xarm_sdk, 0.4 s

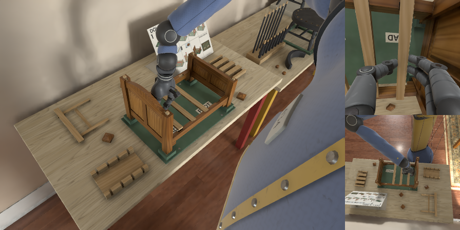R 533 -460 884, 5 12 -99, 38 92 13, 20, tips 0 -22 176, 15 21 178, -15 21 178. Base. Camera 206 165 1694, 26 -59 -77, -91 -42 2
arm.set_servo_cartesian([532.9, -459.5, 884.0, 172.7, 0.1, 157.7])
arm.set_gripper_position(111)
arm.move_thumb(0.0, -21.7, 176.1)
arm.move_index(15.2, 20.8, 177.7)
arm.move_middle(-15.2, 20.6, 177.9)
base.move(0.0, 0.0, 0.0)

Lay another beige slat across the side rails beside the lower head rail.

arm.set_servo_cartesian([533.1, -459.1, 875.0, 172.7, 0.1, 157.7])
arm.set_gripper_position(28)
arm.move_thumb(0.0, 0.5, 166.6)
arm.move_index(15.2, 2.9, 170.7)
arm.move_middle(-15.2, 3.4, 171.4)
